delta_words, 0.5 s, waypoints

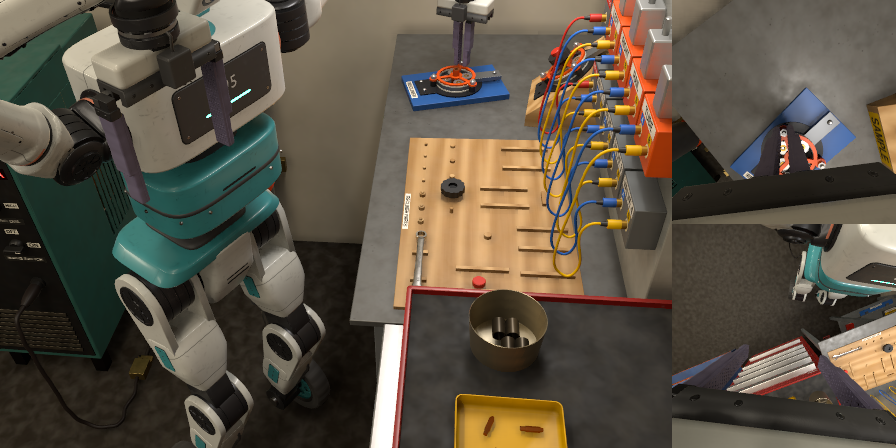R -222 504 699, 0 100 0, 63 0 77, 128. L 258 898 1617, 0 100 0, 86 0 -52, 12. Base. Camera 954, -5 66 75, 100 7 0

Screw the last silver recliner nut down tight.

R right 0 L right 0 cw 1 open 15
